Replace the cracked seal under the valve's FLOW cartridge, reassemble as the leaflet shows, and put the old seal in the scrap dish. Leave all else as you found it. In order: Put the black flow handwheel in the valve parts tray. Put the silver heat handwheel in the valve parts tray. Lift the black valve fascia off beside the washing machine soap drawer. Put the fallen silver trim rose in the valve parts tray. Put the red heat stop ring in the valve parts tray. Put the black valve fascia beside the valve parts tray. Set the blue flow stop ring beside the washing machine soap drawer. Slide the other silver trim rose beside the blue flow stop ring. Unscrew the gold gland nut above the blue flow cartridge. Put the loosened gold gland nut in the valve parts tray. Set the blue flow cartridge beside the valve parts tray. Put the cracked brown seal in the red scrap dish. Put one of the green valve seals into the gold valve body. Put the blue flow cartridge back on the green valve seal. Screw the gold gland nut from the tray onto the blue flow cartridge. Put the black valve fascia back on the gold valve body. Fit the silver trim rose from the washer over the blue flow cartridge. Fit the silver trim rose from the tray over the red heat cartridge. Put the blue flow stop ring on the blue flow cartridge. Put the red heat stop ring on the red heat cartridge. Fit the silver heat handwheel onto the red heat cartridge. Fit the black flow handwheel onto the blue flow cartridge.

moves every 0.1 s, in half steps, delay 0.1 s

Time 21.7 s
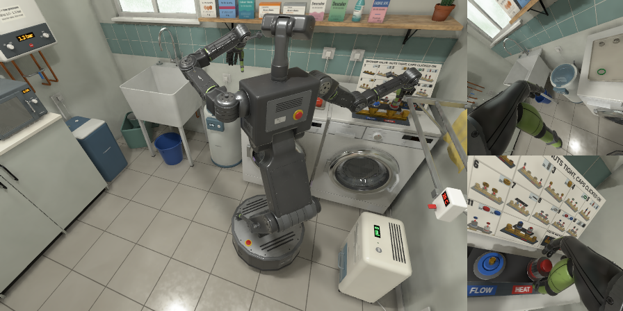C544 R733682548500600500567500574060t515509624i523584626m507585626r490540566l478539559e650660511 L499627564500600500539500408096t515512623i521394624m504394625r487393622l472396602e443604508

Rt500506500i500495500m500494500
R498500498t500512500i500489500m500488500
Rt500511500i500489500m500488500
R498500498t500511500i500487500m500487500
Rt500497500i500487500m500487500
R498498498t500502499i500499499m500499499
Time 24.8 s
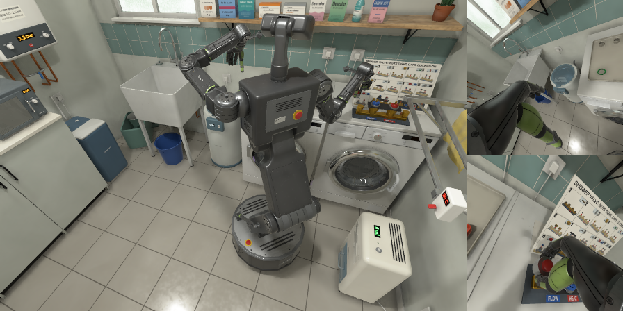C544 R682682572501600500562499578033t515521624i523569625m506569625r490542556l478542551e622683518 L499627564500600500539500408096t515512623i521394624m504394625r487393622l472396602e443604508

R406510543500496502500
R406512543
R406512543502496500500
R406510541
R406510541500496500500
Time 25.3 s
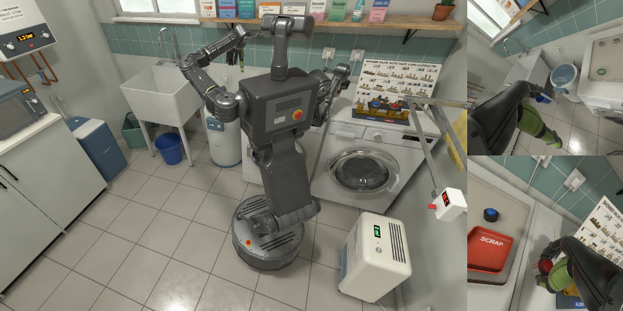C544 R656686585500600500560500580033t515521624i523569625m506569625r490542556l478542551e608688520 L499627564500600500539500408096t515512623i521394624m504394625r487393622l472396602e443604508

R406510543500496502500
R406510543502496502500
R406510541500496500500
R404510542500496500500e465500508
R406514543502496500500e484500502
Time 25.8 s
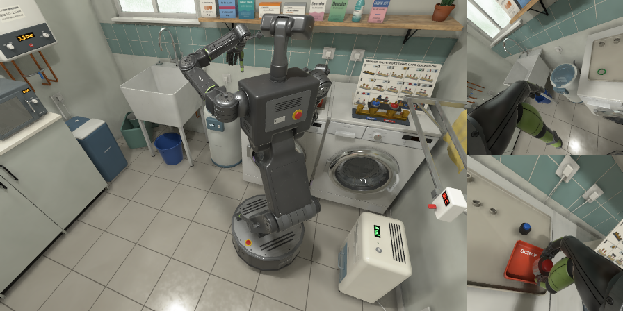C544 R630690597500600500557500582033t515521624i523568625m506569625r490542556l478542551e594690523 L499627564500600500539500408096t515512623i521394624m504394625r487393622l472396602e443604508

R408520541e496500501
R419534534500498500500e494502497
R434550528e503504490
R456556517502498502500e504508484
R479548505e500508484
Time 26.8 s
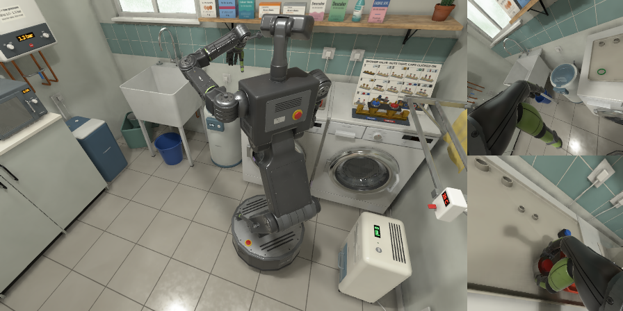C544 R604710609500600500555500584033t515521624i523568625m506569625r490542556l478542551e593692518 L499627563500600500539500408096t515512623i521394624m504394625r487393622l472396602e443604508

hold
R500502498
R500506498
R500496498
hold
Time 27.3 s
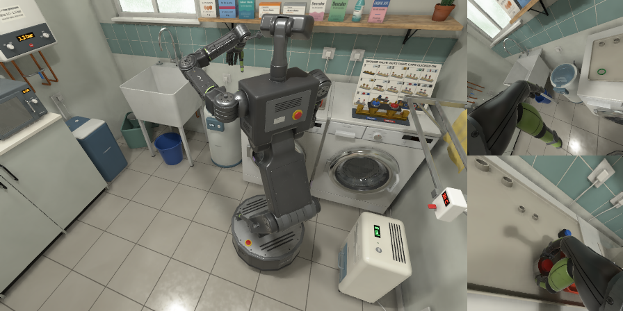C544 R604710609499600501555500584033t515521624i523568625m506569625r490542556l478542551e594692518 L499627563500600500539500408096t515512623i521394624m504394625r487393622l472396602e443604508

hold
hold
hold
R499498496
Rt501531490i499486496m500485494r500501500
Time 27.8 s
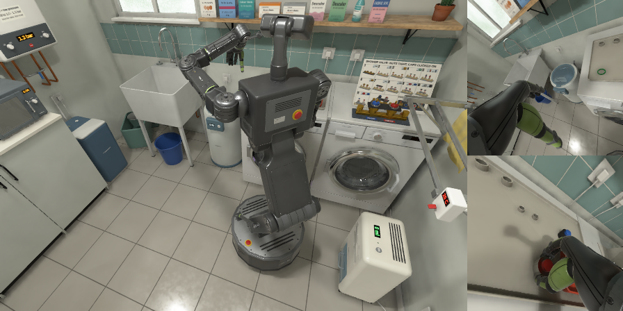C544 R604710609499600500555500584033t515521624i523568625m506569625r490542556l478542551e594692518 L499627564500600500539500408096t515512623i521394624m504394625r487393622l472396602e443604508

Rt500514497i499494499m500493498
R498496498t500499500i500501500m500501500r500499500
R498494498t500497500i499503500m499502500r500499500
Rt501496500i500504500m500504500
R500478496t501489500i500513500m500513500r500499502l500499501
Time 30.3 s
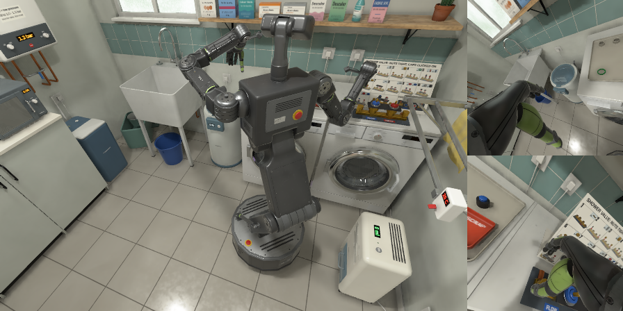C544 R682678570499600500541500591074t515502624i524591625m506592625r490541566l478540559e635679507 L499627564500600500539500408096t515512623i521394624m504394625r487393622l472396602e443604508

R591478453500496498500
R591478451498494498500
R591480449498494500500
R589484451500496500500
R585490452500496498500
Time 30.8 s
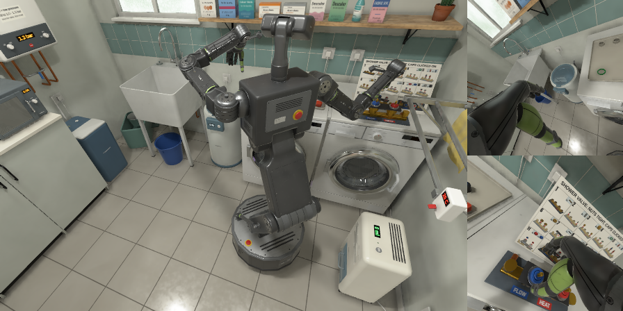C544 R708673558499600500536500593074t515502624i524591625m506592625r490541566l478540559e648667505 L499627564500600500539500408096t515512623i521394624m504394625r487393622l472396602e443604508

R559506465
R526522483
R505522493
hold
hold
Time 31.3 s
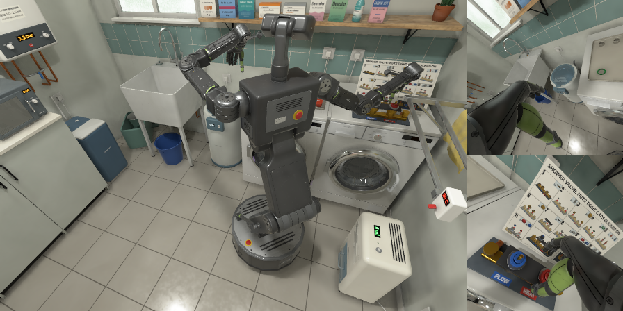C544 R721675551499600500534500594074t515502624i524591625m506592625r490541566l478540559e653660503 L499627563500600500539500408096t515512623i521394624m504394625r487393622l472396602e442604508

R498498498
hold
hold
R500516504
R499538508
R500552504
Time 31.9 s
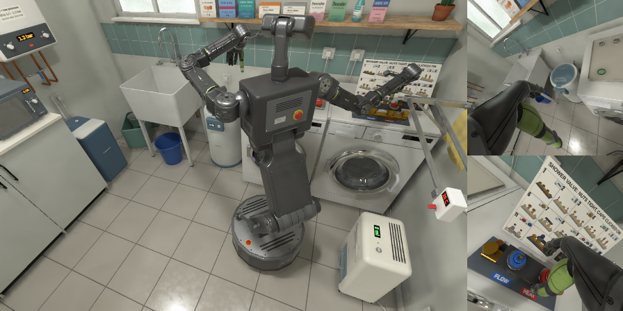C544 R721677552500600500534500594074t515502624i524591625m506592625r490541566l478540559e652661503 L499627563500600500539500408096t515512623i521394624m504394625r487393622l472396602e443604508

R498556500
R496550498
R496542498
R498520498
hold
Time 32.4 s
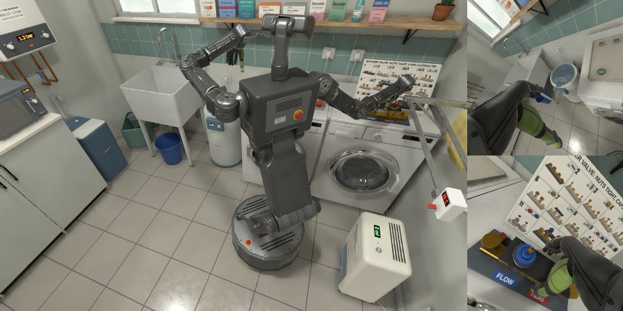C544 R721691553500600500534500594074t515502624i524591625m506592625r490541566l478540559e649666502 L499627564500600500539500408096t515512623i521394624m504394625r487393622l472396602e443604508

Rl501499500
hold
Rt500506500i500494500m500494500
R498498498t500512500i500488500m500488500
Rt500511500i500488500m500488500
Rt500510500i500489500m500489500
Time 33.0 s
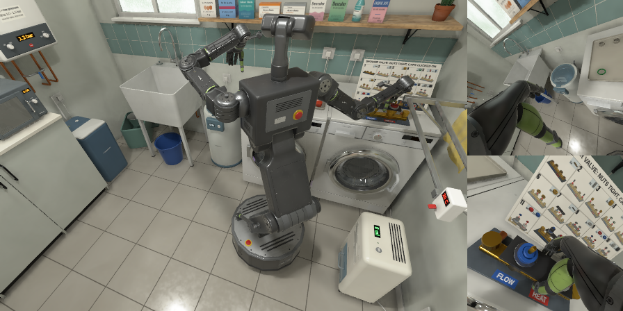C544 R721692553500600500534500594055t515511625i524581625m506581625r490541566l479539559e649666502 L499627564500600500539500408096t515512623i521394624m504394625r487393622l472396602e443604508

Rt500502500i500500499m500500499
Rt501510499i500498500m500498499r500500498l500501498
Rt501519498i499494499m500495498r500500497l500500497
Ri499492500m500493499r500500497l501500497
Rt501521497i499488499m500488498r500500497l501500497
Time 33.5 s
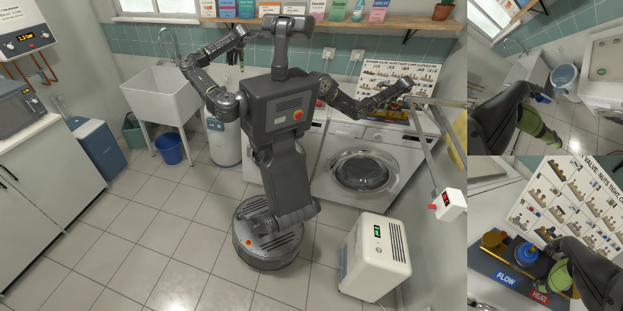C544 R721693552500600500534500594053t515513624i524580625m506581625r490540563l479539557e649666502 L499627564500600500539500408096t515512623i521394624m504394625r487393622l472396602e443604508

R500492498i499488499r500500497
R500474500t501522496i499488498r500500497l500500498
R502454500m500497499r500500497l500500498
R502442500i500492499m500498500l500501498
R500438502r500501497l500501498
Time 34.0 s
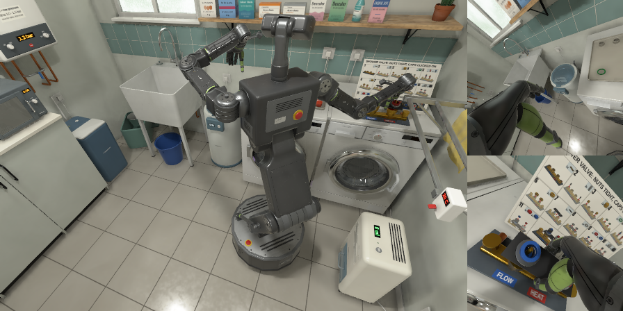C544 R721688552500600500534501594041t515516624i523574625m506570623r490540559l479539553e650665502 L499627563500600500539500408096t515512623i521394624m504394625r487393622l472396602e443604508

R489442509t501519496
R475454519t501514497i499491499m500497499l500501499
R451474540t499506499i500495500m500498500r500501499l500501499
R426492557t500502500i500497500m500500501
R415506566t500501500i500498500m500502501r499502500
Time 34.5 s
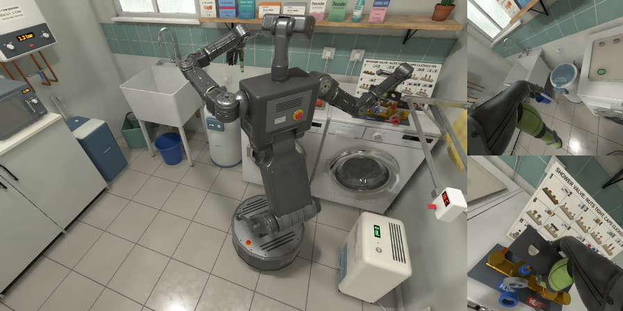C544 R714677559500600500534500594029t514524623i523570625m506567623r490541556l478541551e650664505 L499627563500600500539500408096t515512623i521394624m504394625r487393622l472396602e443604508

R413510570t501500500i500499500m500502501r499501501l500500501
R415510568m500502501r500500502l500499502
R415510566m500500501r500499503l501499503
R415512564t500496501i500505501m500505501r500498509l501498508
R415512564
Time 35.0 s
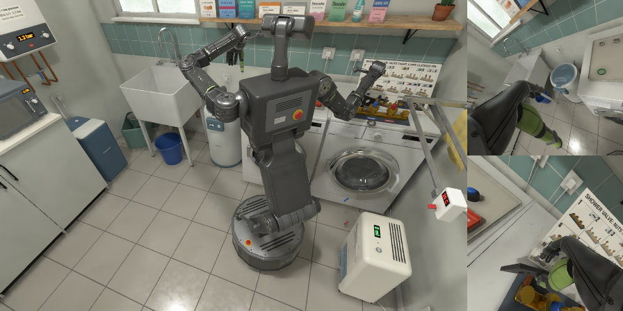C544 R690681578500600499534501594031t515523624i524569625m506569625r490542559l479540554e640673510 L499627564500600500539500408096t515512623i521394624m504394625r487393622l472396602e443604508

R521492480500500500500m500504500
R557486451l500500501
hold
hold
hold
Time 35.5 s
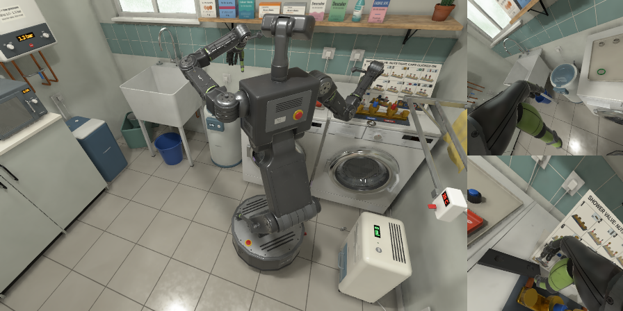C544 R691681577500600499534501594039t515519625i523574626m506574625r490540566l479539560e639674510 L500626563500600500539501408096t515512623i521394624m504394625r487393622l472396602e443604508

hold
hold
hold
hold
hold
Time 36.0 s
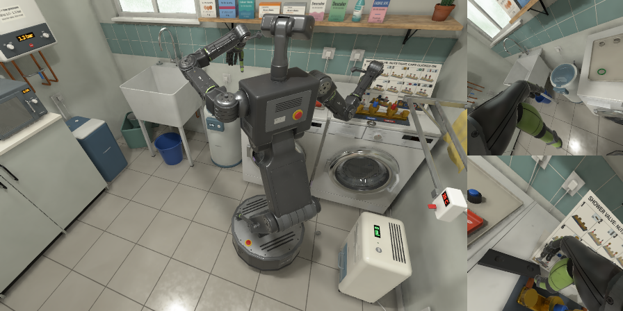C544 R691681577500600499534501594039t515519625i523574626m506574625r490540566l479539560e639674510 L499627564500600500539500408096t515512623i521394624m504394625r487393622l472396602e443604508

hold
hold
hold
hold
hold
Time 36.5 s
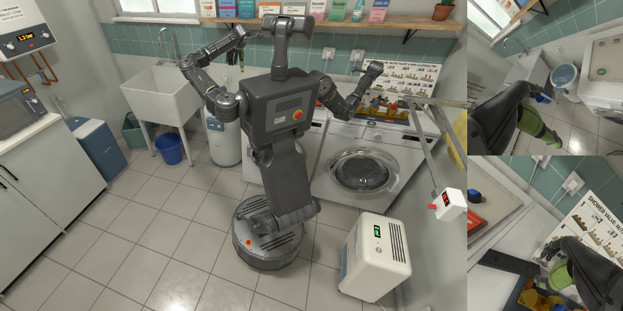C544 R691681577500600499534501594039t515519625i523574626m506574625r490540566l479539560e639674510 L499627564500600500539500408096t515512623i521394624m504394625r487393622l472396602e443604508

hold
hold
hold
hold
hold
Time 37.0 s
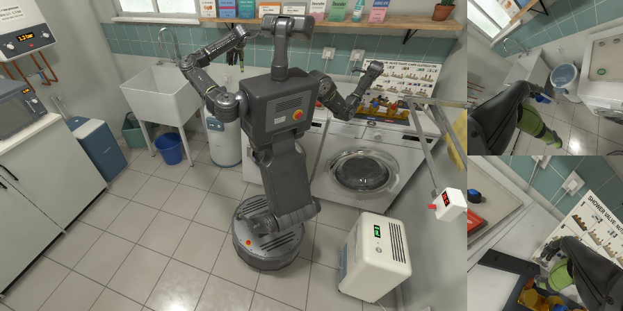C544 R691681577500600499534501594039t515519625i523574626m506574625r490540566l479539560e639674510 L499627564500600500539500408096t515512623i521394624m504394625r487393622l472396602e443604508

hold
hold
hold
hold
hold
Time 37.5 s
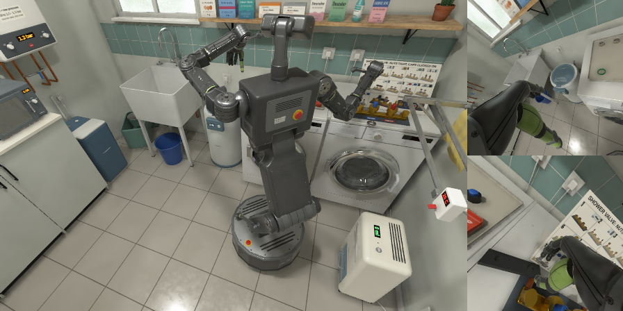C544 R691681577500600499534501594039t515519625i523574626m506574625r490540566l479539560e639674510 L499627564500600500539500408096t515512623i521394624m504394625r487393622l472396602e443604508

hold
hold
hold
R501480492500504500500t500492500i500508500m500508500
R504464486500510500500t500487500i500513500m500513500
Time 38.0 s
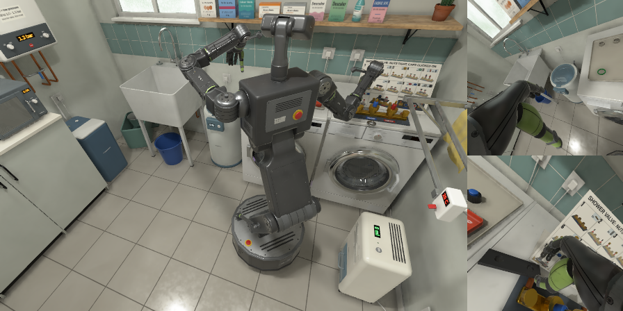C544 R691681577500600499535501594040t515519625i524574626m506575625r490540566l479539560e639674510 L499627564500600500539500408096t515512623i521394624m504394625r487393622l472396602e443604508

R507468475500520500500
R508482465500530500500
R511492459500536500500
R511496457500538500500i500501500
R511498457500538500500
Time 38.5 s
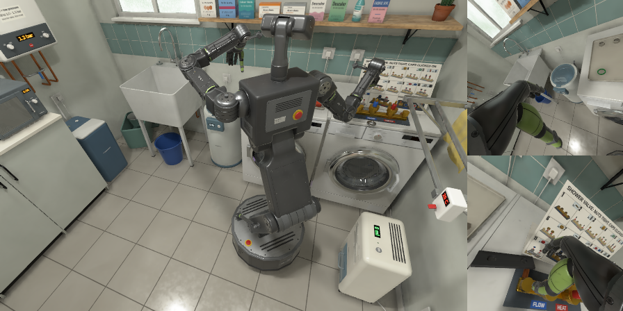C544 R693675569500600500557500582065t515507625i524587626m506587625r490540566l479539560e639675509 L499627563500600500539500408096t515512623i521394624m504394625r487393622l472396602e443604508

R513498457500538498500
R513498457500538500500
R511498457498538500500
R511498457498538500500
R511498459500538500500
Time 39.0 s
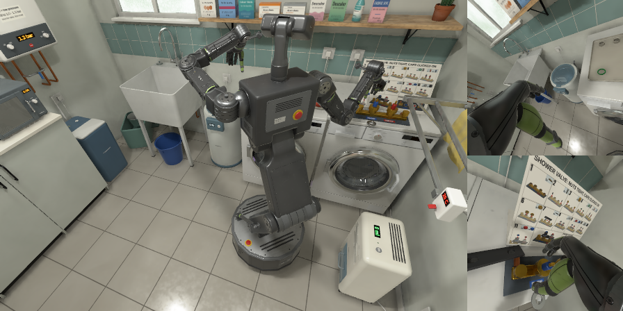C544 R697676558500600500583500556066t515506625i524587626m506587625r490540566l479539560e636678506 L499627564500600500539500408096t515512623i521394624m504394625r487393622l472396602e443604508

R511498457500538500500
R511498457498536500500
R511498457498536500500
R511496459500538500500
R511496457500538498500
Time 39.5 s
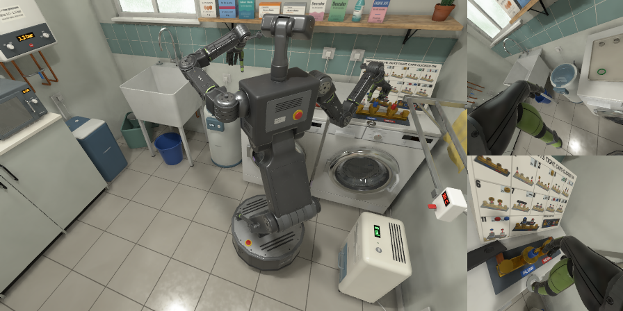C544 R701676547500600500597500523066t515506625i524587626m506587625r490540566l479539560e634680505 L499627564500600500539500408096t515512623i521394624m504394625r487393622l472396602e443604508

R511500457498538500500
R513506457498538500500
R513518459500536500500
R508548467500530500500
R505572474498522500500
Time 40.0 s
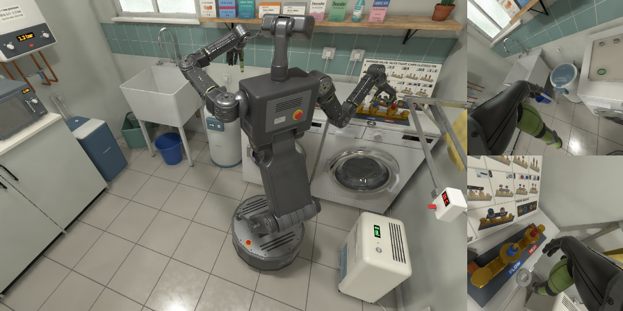C544 R704679536500600501599500488066t515506625i524587626m506587625r490540566l479539560e633681505 L499627564500600500539500408096t515512623i521394624m504394625r487393622l472396602e443604508

R502568486
R499548494500504498500
R498522498e491508489
R498506498
hold
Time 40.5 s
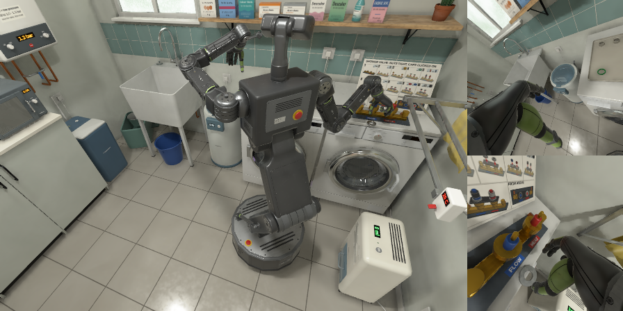C544 R705693534500600500598499480066t515506625i524587626m506587625r490540566l479539560e626686502 L499627564500600500539500408096t515512623i521394624m504394625r487393622l472396602e443604508

hold
R496504500500494498500t500501500i500501500
R492512499500488496500t500506500i500498500m500497500r500500499l500500499
R490520499499484492500t500501500i500501500m500499500r501500500l501500500
R490522499499484490500t500506500i500497500m500496500r500500499l500500499
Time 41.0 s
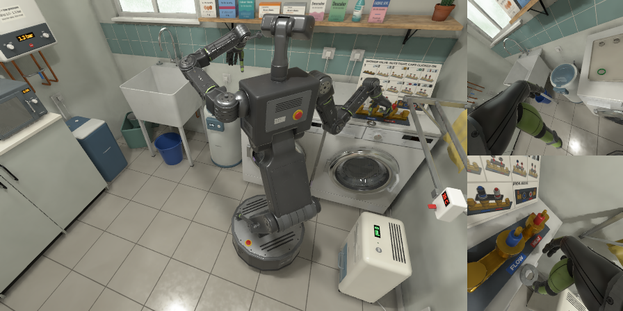C544 R704695534503600500599497486062t515509625i524587626m506586625r490540566l479539559e625688500 L499627564500600500539500408096t515512623i521394624m504394625r487393622l472396602e443604508

R490524499501482492500t500498500i500499500m500501500r500500501l501500500
R492524499501482492500l500500501
R492520499501486492500i500501500l500500501
R492514499501488494500
R496506498t500499500
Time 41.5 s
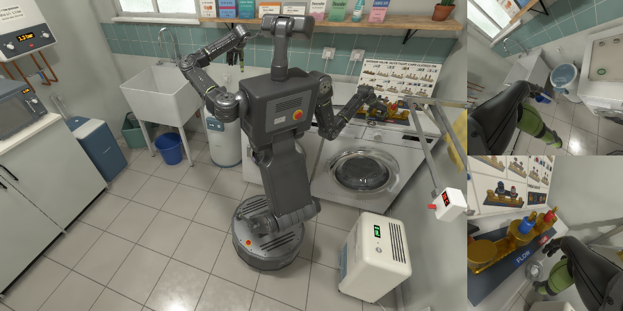C544 R702702535511599500599489501063t515508625i524586626m506586625r490540567l479539560e618692493 L499627563500600500539500408096t515512623i521394624m504394625r487393622l472396602e443604508

R498500498
R498498498500500500500
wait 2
R500496498
R500504498t500499500i500501500m500501500
R500516500
R500524500
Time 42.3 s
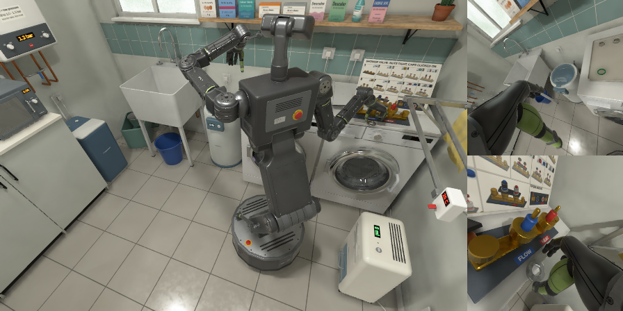C544 R702704535511599500599489503064t515507625i524587626m506587625r490540567l479539560e617693491 L499627564500600500539500408096t515512623i521394624m504394625r487393622l472396602e443604508

R500524498
R498518498
hold
hold
hold
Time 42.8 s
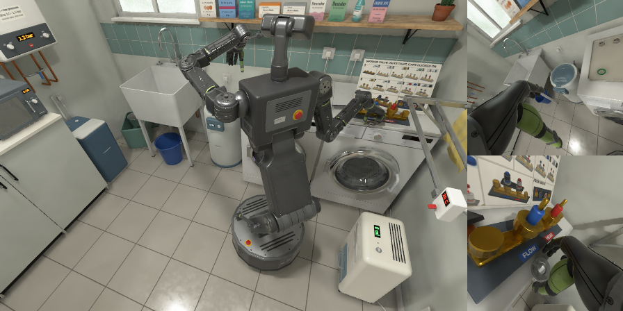C544 R702709535511599500599489503065t515507625i524587626m506587625r490540567l479539560e615694491 L499627564500600500539500408096t515512623i521394624m504394625r487393622l472396602e443604508

hold
R500498498
R500500498
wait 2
R499498496
hold
R498498498
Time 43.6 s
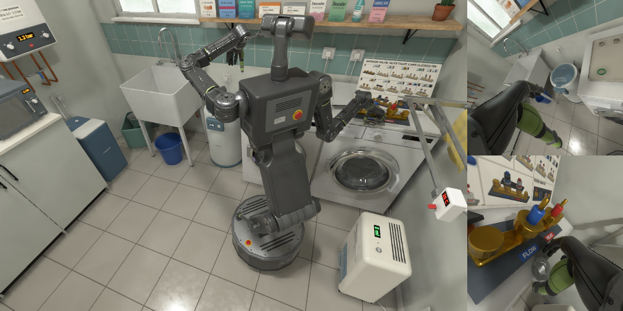C544 R703709535511599500599489503065t515507625i524587626m506587625r490540567l479539560e615694491 L499627564500600500539500408096t515512623i521394624m504394625r487393622l472396602e443604508

hold
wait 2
Rt500511500i500489500m500488500
hold
Rt500511500i500489500m500488500
Rt500504500i500494500m500495500
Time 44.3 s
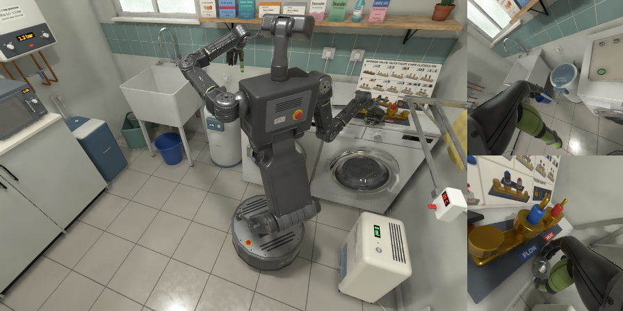C544 R702709535511599500599489503046t515515625i524577626m506577625r490540567l479539560e615694491 L499627564500600500539500408096t515512623i521394624m504394625r487393622l472396602e443604508

R500498498t500499500i500499500m500499500
Rt500505499i500498499m500498499r500500498l500500498
Rr500500497l501500497
R498500498t500508499i500497499m500496499r500500497
Rr500500497l501500497
Rr500500497
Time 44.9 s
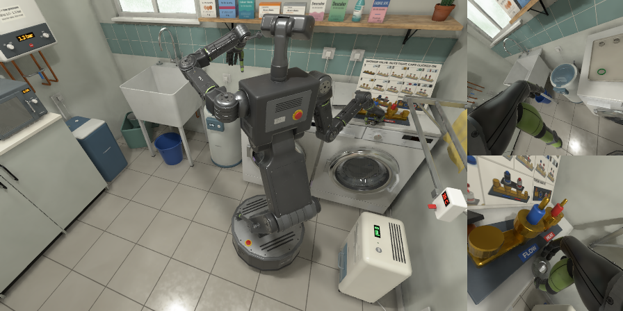C544 R703709535512599500599488503044t515516624i524575625m506576625r490540563l479539557e615694491 L499627564500600500539500408096t515512623i521394624m504394625r487393622l472396602e443604508

Rt501506499r500500497l500501498
Ri499497500r500501498
hold
Rr500501499l500501499
hold
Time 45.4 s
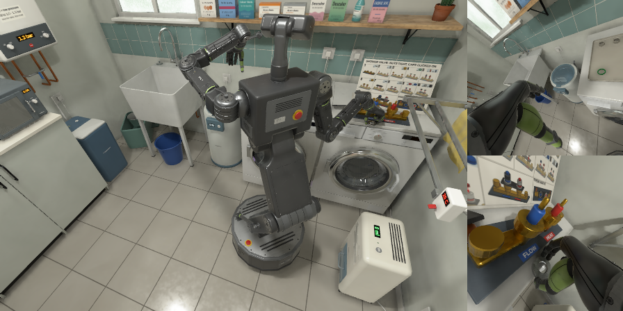C544 R703709535512599500599488503044t515516624i524575625m506576625r490541560l479540554e615694491 L499627564500600500539500408096t515512623i521394624m504394625r487393622l472396602e443604508

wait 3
R500490498
R500482502
R502478518
R496480534i500498500m500496499r499501499
R473488539500498502500i500498500m500495499
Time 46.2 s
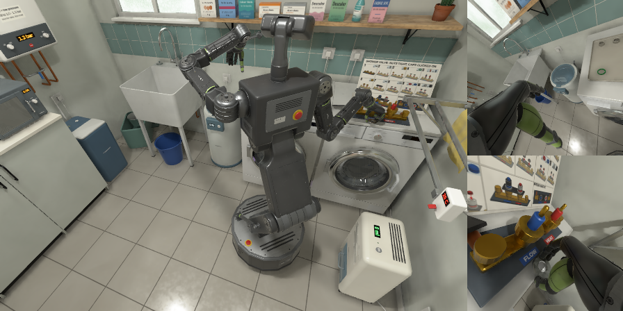C544 R703707538511599500599489503040t516518624i523572625m506575625r490541560l479541554e616693493 L499627563500600500539500408096t515512623i521394624m504394625r487393622l472396602e443604508

R451492540500494502500i500498500
R439496535500494502500t500504500i500498500m500498500
R500496496500500500500t499501501i500501500m500501501r500498507l500498506
Rt499502500i500499500m500499500r500498506l500498505
Rt500504500r500500502l501500501
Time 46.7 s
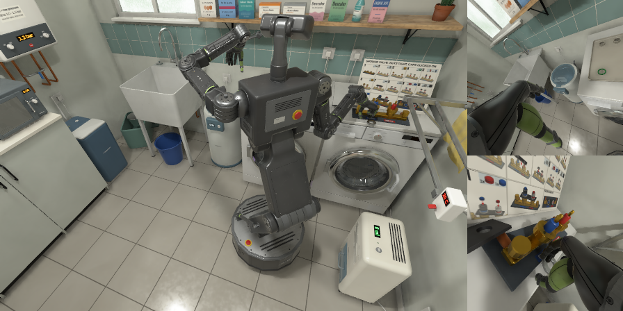C544 R697705544511599500599489505032t515523624i523570625m506570625r490540563l478539557e613694497 L499627564500600500539500408096t515512623i521394624m504394625r487393622l472396602e443604508

Ri500498500r500500497
Rm500499500r500500497l501501497
R498496498t499495501i501504501m500504501r500500503l500499502
R499488496t499486501i500513501m500512501r500501503 L483500492500496500500e489492491
R500476496i500512500r500500502 L466502482500492500500e473484476
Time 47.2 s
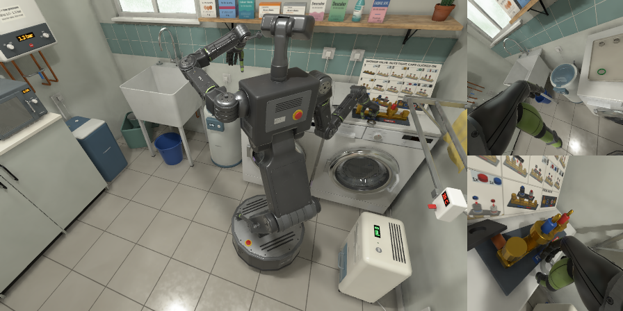C544 R697705543510599500599490505038t515521625i524574626m506574625r490541564l479539558e615693496 L498627563500600500541500409096t515512623i521394624m504394625r487393622l472396602e442603507

R500468496r500500502l500500501 L443506471500488500500e455472458
R498464498 L420508462500482500500e441462438
R498464498m500501500 L408510458500480498500e440466430
R498470498 L407510456500478498500e443476426
R500480498 L405510456500478500500e448492431
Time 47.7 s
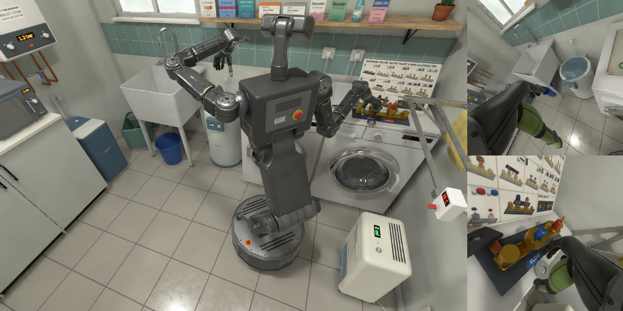C544 R697697543510599500599490505053t515513625i523581625m506581626r490541566l478539559e617692498 L479630555500600500553500415096t515512623i521394624m504394625r487393622l472396602e430597495

R500492498 L405512456500478502500e450512435
R500496498 L405512456500478500500e454518434
L405512458498478500500
L405512456498480500500
L405512456500480500500
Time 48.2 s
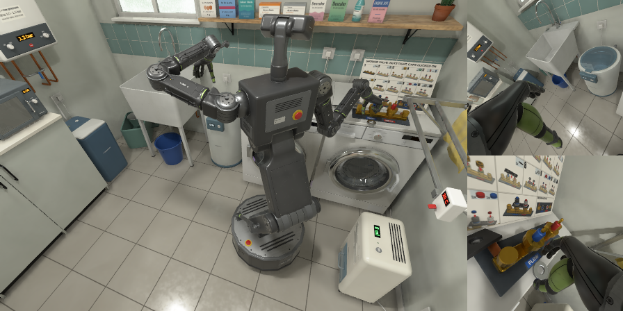C544 R697696543510599500599490505054t515513625i523581625m506581626r490541566l478539559e619691499 L453633544500600500570500428096t515512623i521394624m504394625r487393622l472396602e416599475

L407510456500478502500
L405512456500478502500
L405514456500478500500e481518427
L409512454500478500500
L412510449500476500500
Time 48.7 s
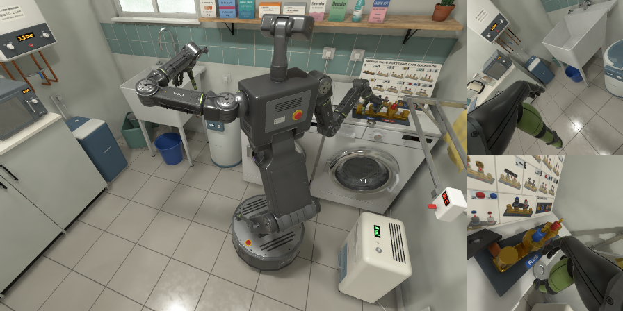C544 R697696543510599500599490505054t515513625i523581625m506581626r490541566l478539559e619691499 L427637532500600500583500444096t515512623i521394624m504394625r487393622l472396602e408606455

L412514443500476500500
L417514439500476502500
L421512436500476502500
L426512430500474500500
L429514425500474500500
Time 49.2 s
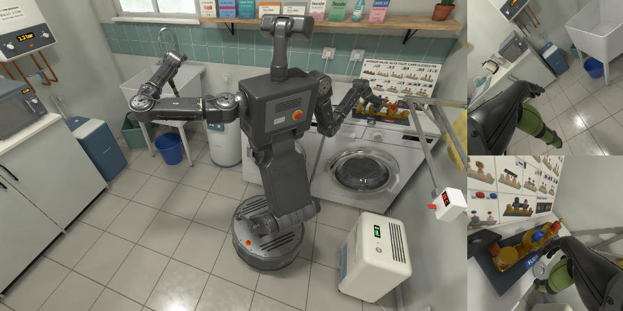C544 R697696543510599500599490505054t515513625i523581625m506581626r490541566l478539559e619691499 L404641516500600500594500465096t515512623i521394624m504394625r487393622l472396602e407612436

L436514419500474500500
L442512416500474500500
L448514413498474500500
L453514409498472502500
L461512406500472502500
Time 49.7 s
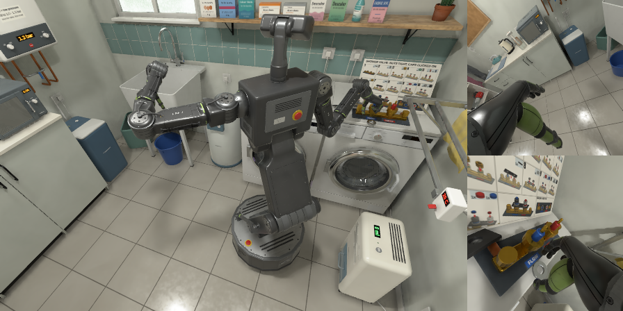C544 R697696543510599500599490505054t515513625i523581625m506581626r490541566l478539559e619691499 L387645493501600500599499489096t515512623i521394624m504394625r487393622l472396602e410618417

L468512403500474500500
L472512402500476500500
L478512401498476500500e538526440
L484512399498474500500
L486512402500474500500
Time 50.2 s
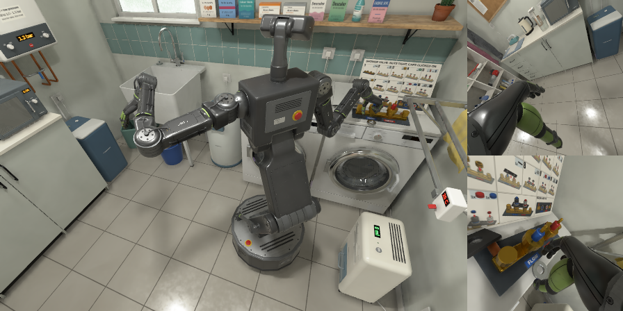C544 R697696543510599500599490505054t515513625i523581625m506581626r490541566l478539559e619691499 L379649465500600500599500514096t515512623i521394624m504394625r487393622l472396602e420623399

L488512400500476500500
L488512400498476500500
L488512400498476500500e553500450
L486512400500476500500
L488512400500476500500
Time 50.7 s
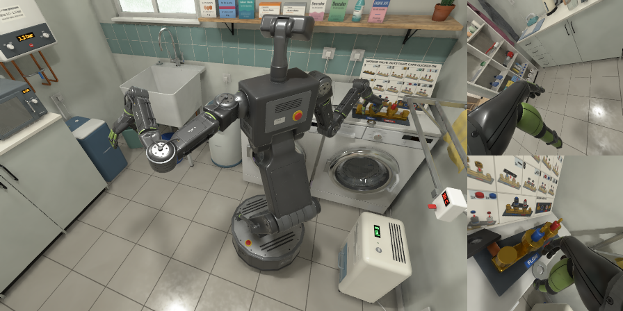C544 R697695543510599500599490505054t515513625i523581625m506581626r490541566l478539559e619691499 L376652437500600500593499537096t515512623i521394624m504394625r487393622l472396602e434627383

L488510400498474500500
L488510404498476502500
L487510408500478502500e539510479
L491510424500482500500
L492506449498486500500
